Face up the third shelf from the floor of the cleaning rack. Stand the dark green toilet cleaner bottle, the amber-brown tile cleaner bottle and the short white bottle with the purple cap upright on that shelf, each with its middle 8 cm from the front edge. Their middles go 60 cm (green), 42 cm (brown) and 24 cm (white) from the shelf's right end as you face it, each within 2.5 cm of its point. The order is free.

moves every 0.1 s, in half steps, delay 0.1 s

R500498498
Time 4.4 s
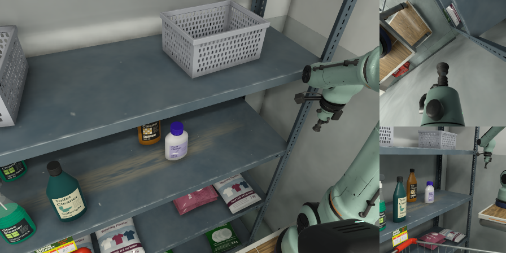C543 R604655418496600504494496600040e589558337

R492504499502500500500
R480516502504502502500
R464530505508506505500
R448542506513508507500
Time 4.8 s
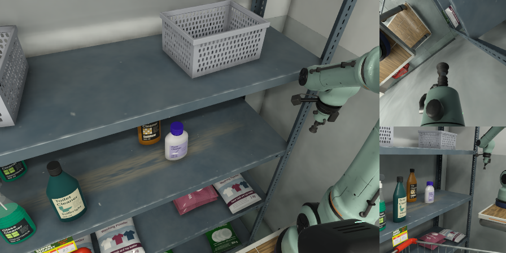C543 R601657419495600506495494600040e589558337

R435552509515508507500
R425560512517510507500
R421562514519512507500
R421562514518514505500
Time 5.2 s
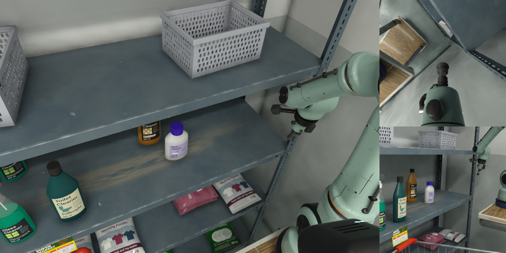C543 R586670421491598518503483598040e587558342

R438546509514510503500
R466522503510506503500
R484508501
R490506501
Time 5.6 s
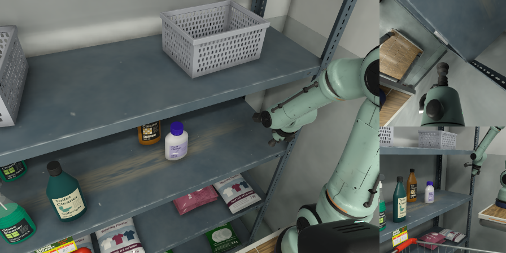C543 R575678423490596527510474596040e585559349

R490506499502502502500
R488508499e483502507
R490508499502502500500e475502508
R486506501504502500500e466502505
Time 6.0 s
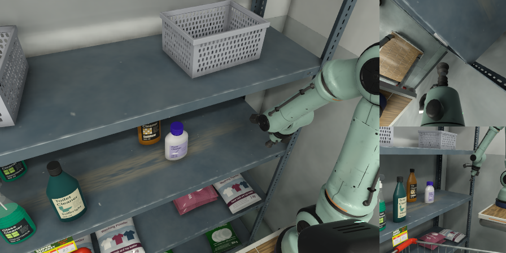C543 R573680423489595528512473596040e583559351

R486504501506502498500e466502503
R488504501e470504502
R488506501504502500500e476504506
R490506501504502500500e480504506
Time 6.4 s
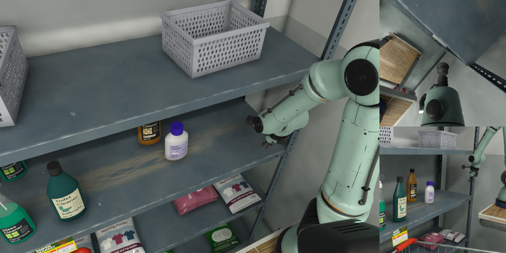C543 R570682424490595531513471595040e578560352

R490506499504502500500e482502505
R490506501e482504505
R490506501502502500500
R490504501504502502500
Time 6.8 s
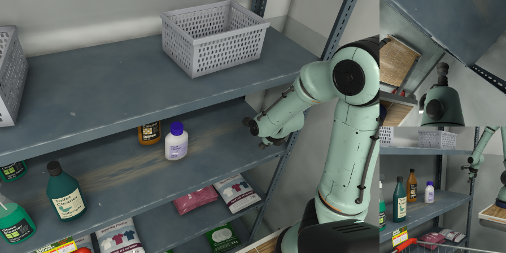C543 R568683424491594533514468594040e573560353

R474514502508504501500
R442534506516510499500
R419546510526512496500
R413546511532510496500
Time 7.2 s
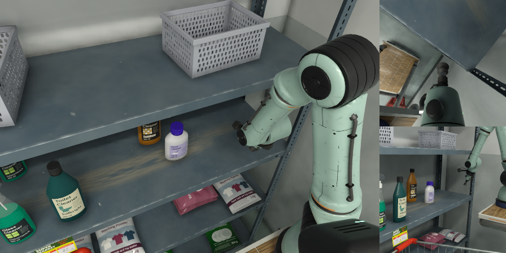C543 R558689426493591542519460590040e561563355

R417540510534508495500
R422534506536506495500e354586455
R426526504538502495500
R434520503536498497500
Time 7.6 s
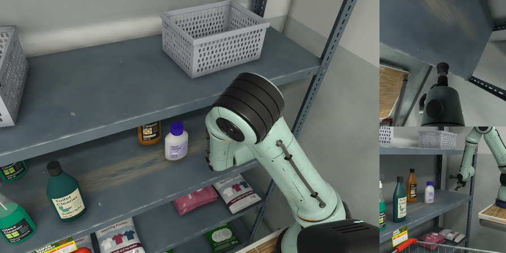C543 R540698428499576564522437575040e526580349

R440514501536494499500
R446508498536492499500
R450504496534488499500e441580442
R454502496534486501500e452576450
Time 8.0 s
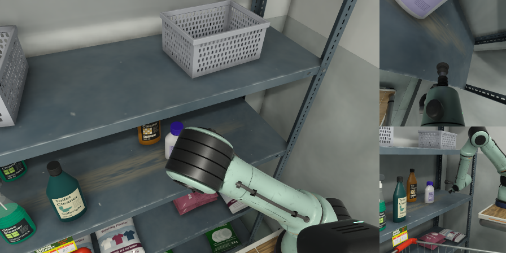C543 R527701428496556583518419556040e506599335

R458500495532484504500e461570459
R459496493532482504500e467564466
R463494493531482506500e472560472
R465492493529480506500
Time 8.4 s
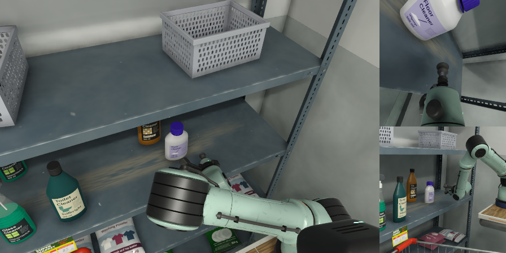C543 R517701427483534593514408536040e497615325

R465490491529478508500
R469488490529478508500
R473486490525478508500
R477488490521478506500
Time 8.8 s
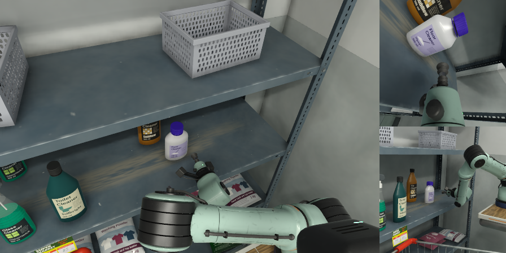C543 R509699425467512594515403518040e492628321

R483490491516482505500e489542491
R490492495510488505500e493530492
R494494496506494504500
R498494498504496502500
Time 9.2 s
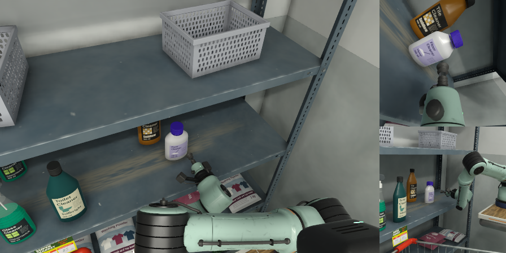C543 R505697423456501590518402510040e490636320

R500496498
hold
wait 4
R504496498
hold
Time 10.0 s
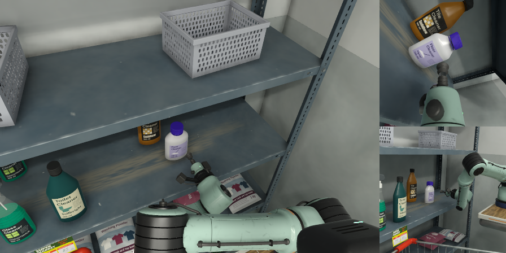C543 R505697423455500589518402509040e489637320

hold
hold
R497502510498500498460
R490508523494500496500
R485514537492500495500
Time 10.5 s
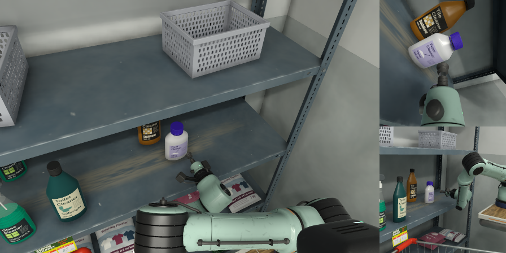C543 R504697425455502589517402511040e489637320

R479516546490500495500e497498536
R478510548e497500534
R481502542e496500530
R486498531498500500500e498500522
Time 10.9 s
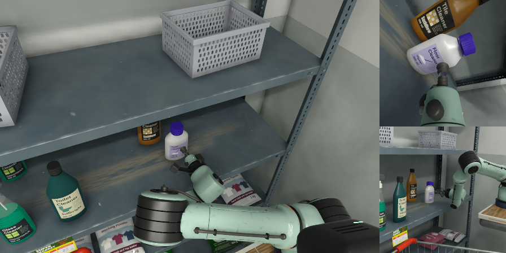C543 R499700435455508589514402516000e488636328

R490498521
R493498517
R495498512
R498498506
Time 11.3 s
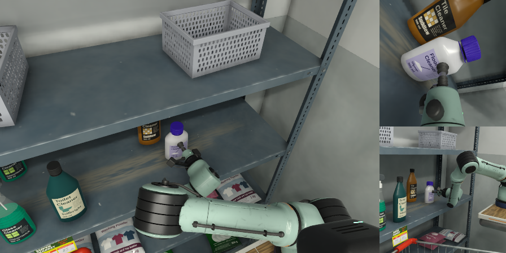C543 R497700440455509589514402517000e488636332

R500496502
R502490498502500502500
R504484494506500502500
R505478492508500503500
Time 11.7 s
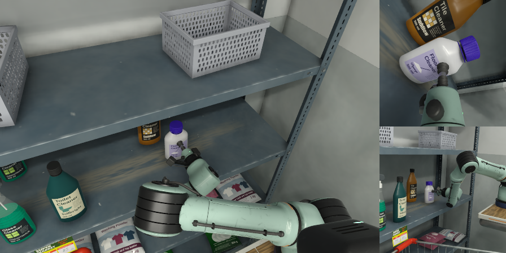C543 R496699440455507589515402516000e488636333

R507474491506500504500
R505476492506500504500
R504480494506500504500e499504488
R504484496
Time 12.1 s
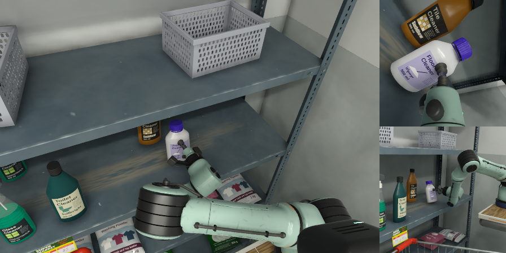C543 R497695438455502589517402511000e489634331

R504488496504500502500
R504492498
R502494498
R502494498
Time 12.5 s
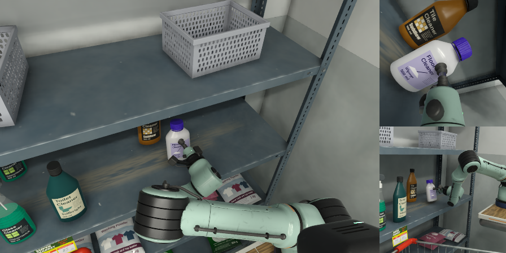C543 R498694438455500589518402510000e489635329

hold
R502496500
hold
R504496500
R514496503
R531496508502498500500
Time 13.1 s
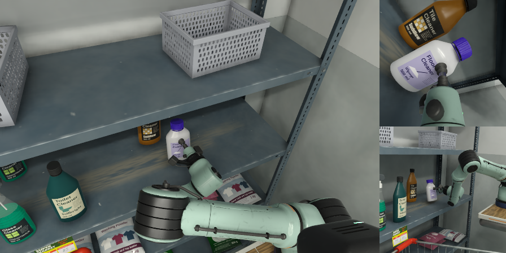C543 R498693438455500589518402510000e489634329

R549498512e493520533
R568498517502498502500e492526547
R580496522e493530563
R590496523502498500500e496536577
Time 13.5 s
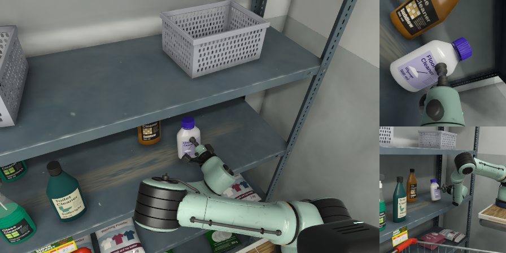C543 R510693441453500588518402509000e488638337

R594496525502496500500e499544586
R594496525e505548594
R590496523502498500500e511546593
R584498520502498500500e517544591
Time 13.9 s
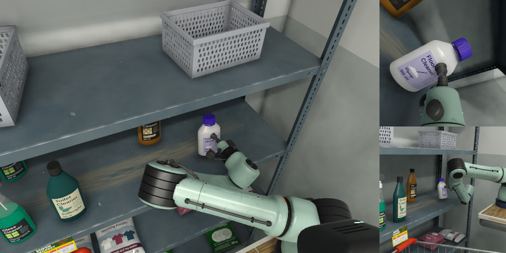C543 R530693447452500587518402509000e487647355

R571500517500498500500e518542579
R559502511e519536565
R544504505e516528549
R530504502e513522533
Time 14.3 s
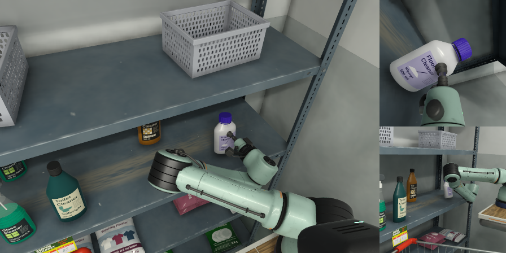C543 R545694451450500587517402510000e491656373

R518504499
R512506497
R506506496
R504508494
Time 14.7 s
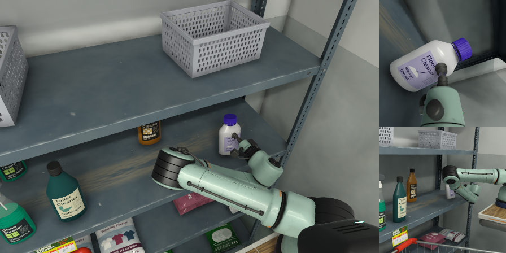C543 R549696451451500587517402510000e493659378

R505508490
R507510487
R507512485
R507514483
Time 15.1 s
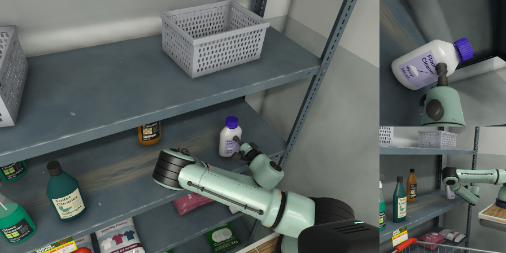C543 R550698448451499587518402509000e493661379

R507516483e500522502
R507514485
hold
R502506500
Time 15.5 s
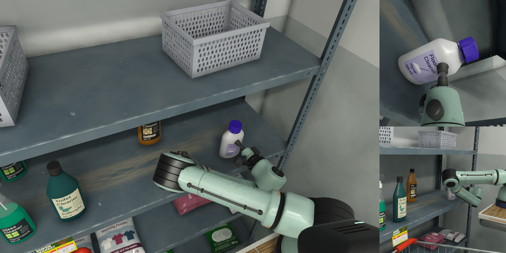C543 R551700445451499587518402509000e493665379

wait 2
R498498506
R495492510
R493482515
R491478515
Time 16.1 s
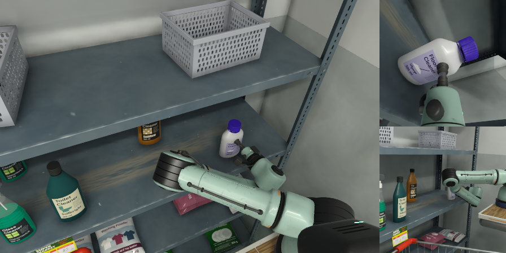C543 R551700446451500587518402510000e493664379

R493478513
R495482508e498492494
R496486506
R496488504
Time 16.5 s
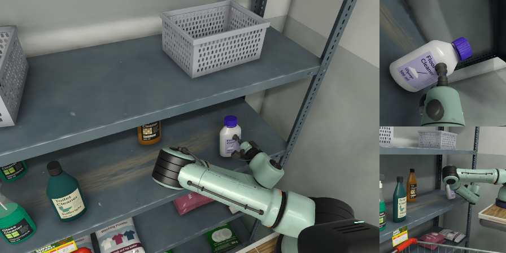C543 R549696449451500587517402510000e493660378

R498492502
R500494502
R500494500
hold
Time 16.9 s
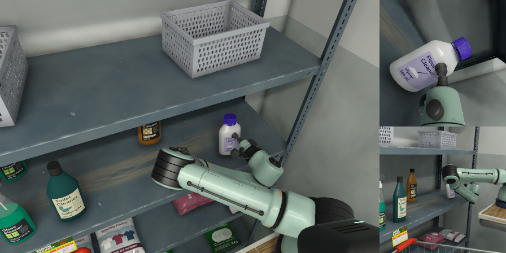C543 R549695450451500587517402510000e493659378

hold
hold
R500492502502502500500
R500488504502506500500
R500494502
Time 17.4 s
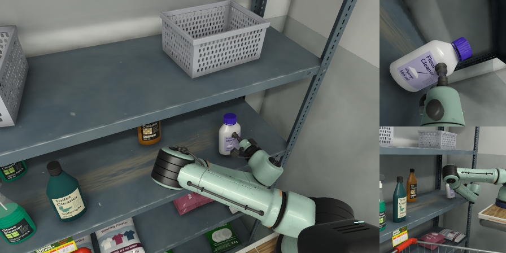C543 R548694450451500587517402510000e492658377

R500504500
R502508498
R504508496
R504508494
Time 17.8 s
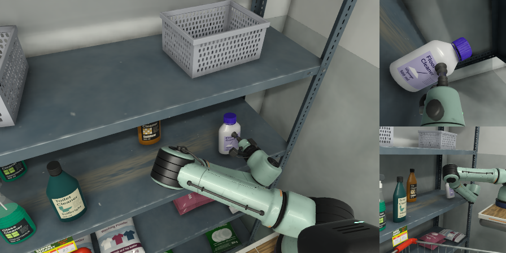C543 R548695451453500588517402509000e492657377

R503508492e500514500
R505508490e500516500
R505508488e500514502
R507512485e500514502
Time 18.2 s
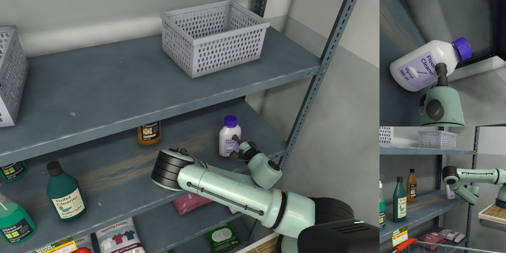C543 R549697449453499588518402509000e492660377

R507514483e500516502
R507514483e500516502
R505514486
R503510492
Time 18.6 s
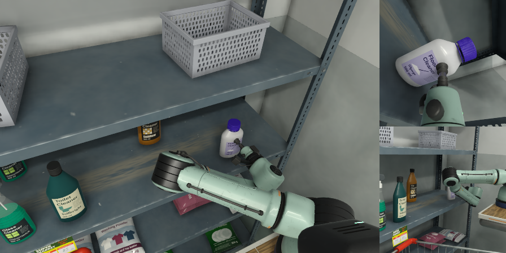C543 R551699446453499588518402508000e493663378

hold
hold
R502506500498500500530
hold
hold
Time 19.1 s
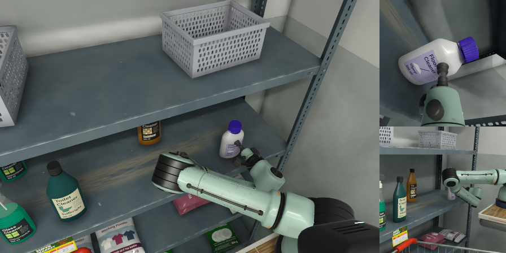C543 R551700445453499588518402508000e493664378

hold
hold
hold
R503498492
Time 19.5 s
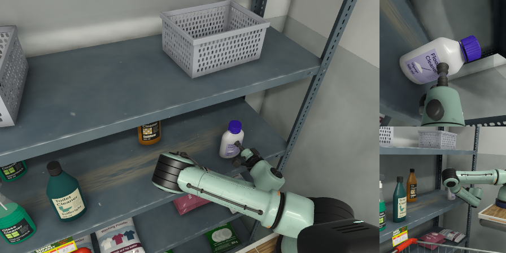C543 R551701445453500588518402509040e493664378

R504498476
R497496462
R483494457e485490461
R462494455500502500500e475472434
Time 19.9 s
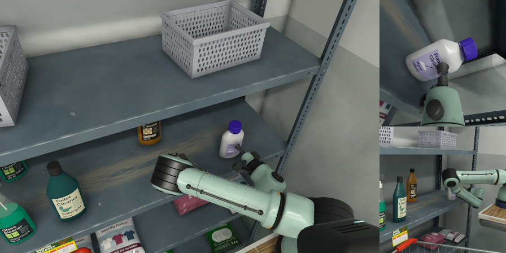C543 R551701439453500588518402509040e492664376

R438492457e473444408
R420488456500504500500e475422390
R412488455e485410381
R410488453500504500500e499410382
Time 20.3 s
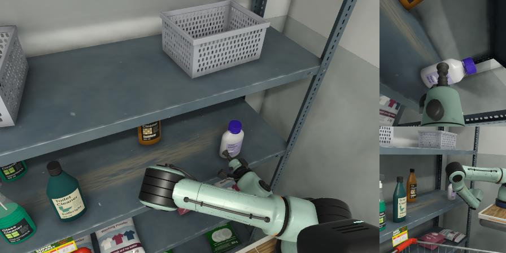C543 R536699429455500589518402509040e487653357

R410488453500504500500e509410389
R408488455500504500500e520414400
R409488459500504500500e527420412
R407486471e529432434
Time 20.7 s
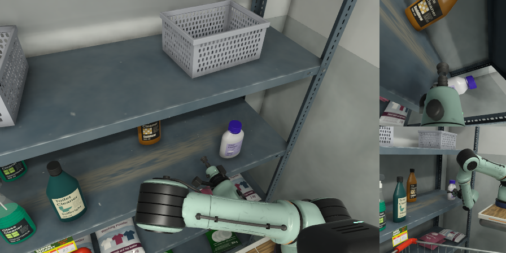C543 R516697419458500591518402508040e489633333

R407488491500502500500e525446460
R411490517500504500500e517462489
R419490542e507478515
R427490562e499492534
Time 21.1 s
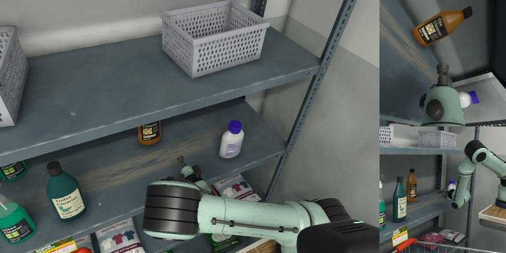C543 R495695420460500592518402508040e494621323

R435492573e493504545
R445494572500502502500e493508543
R457496562e495510539
R468496547e496508528
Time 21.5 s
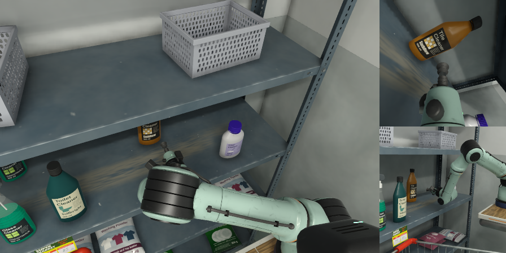C543 R480694435461499592519402507040e493621332

R478496530
R487496517
R495496508
hold
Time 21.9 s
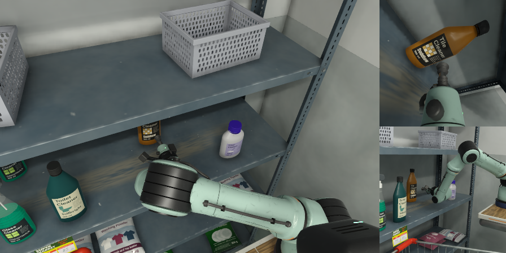C543 R476694441461500592519402507040e492623336

hold
hold
R497496512500500500460
R490494527
R485494541
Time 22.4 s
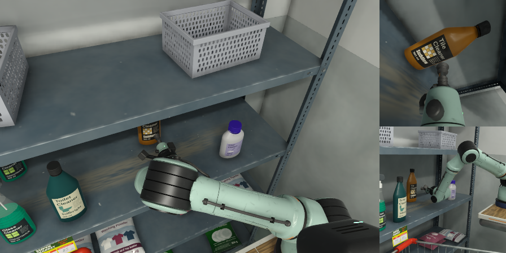C543 R475693444461500592519402507040e492623338

R480494550e496514530
R482496550
R483498543
R489496533
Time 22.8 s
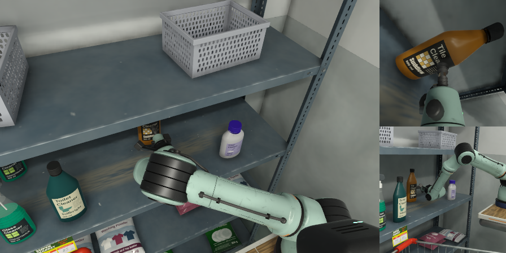C543 R470693454461500592519402507000e492625344

R494496523
R495496516
R495498512
R499498508
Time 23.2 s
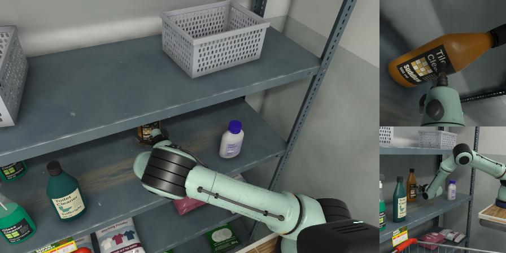C543 R468693459461500592519402508000e492626349

hold
R504492498
R504484494
R505476492
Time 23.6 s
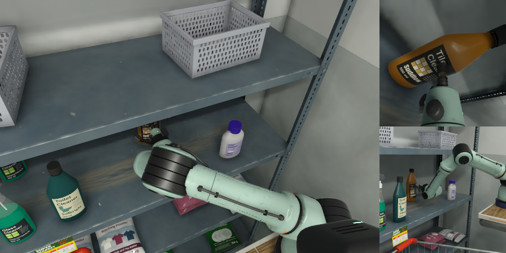C543 R468692460461500592519402508000e492626350

R505472492e505482486
R505474492e503486486
R504480494
R504484496
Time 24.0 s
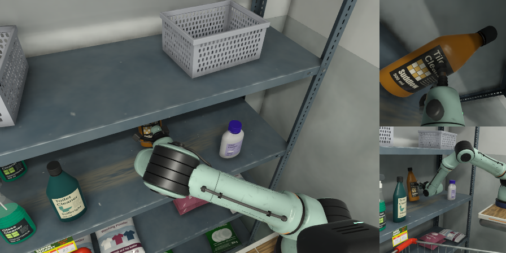C543 R468688458461500592518402508000e493622347

R504486496
R502490498
R502492498
hold
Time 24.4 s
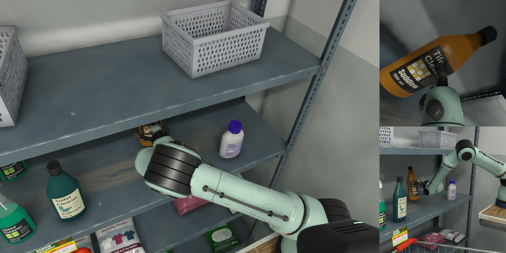C543 R469686458461500592519402508000e494621346

hold
hold
R513496493502498500500
R527496484
R544496471502496502500
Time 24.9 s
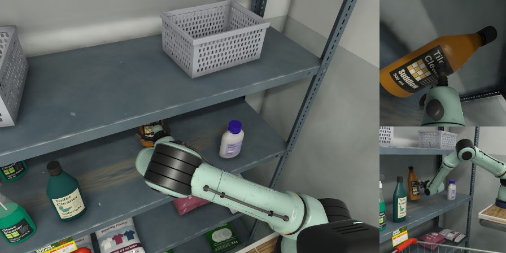C543 R470686456460500592518402508000e494620346

R557496461502492502500e505486486
R569498455502490500500e505486486
R576498450502490500500e505486488
R580498448502490500500e505490490
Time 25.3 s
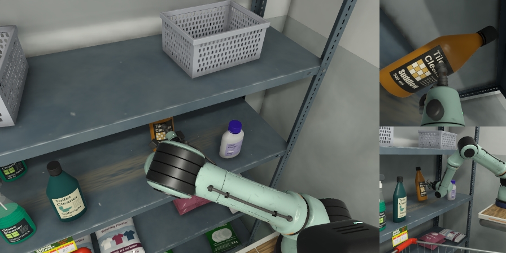C543 R484686448455500589518402509000e495617344

R580498448502492500500e502496494
R573500452502494502500e498502494
R561502459e496508496
R548504468e494512496
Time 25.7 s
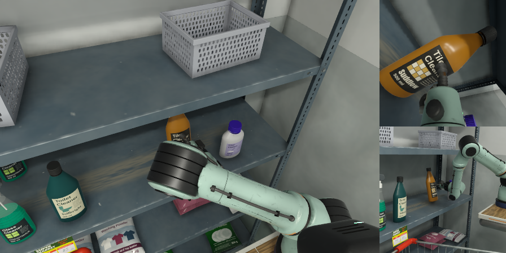C543 R500686437450500586517402510000e496615342

R534504477502500500500e494512498
R523504484e494512498
R515504489e494512500
R509504491e494510500
